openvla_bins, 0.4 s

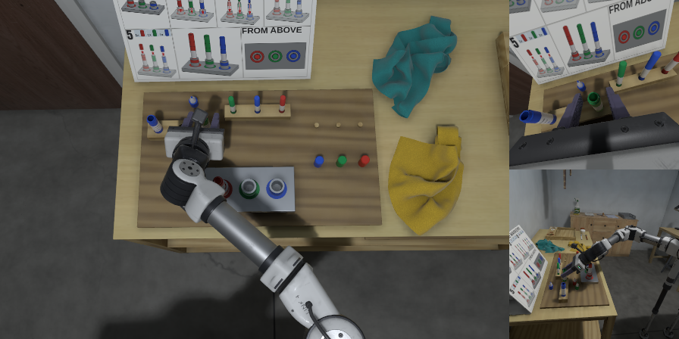R -110 -109 963, 7 -59 81, 100 5 -4, 44. Base. Camera 1001, -2 -22 -97

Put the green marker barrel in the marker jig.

129 128 129 128 128 128 9 128 128 128
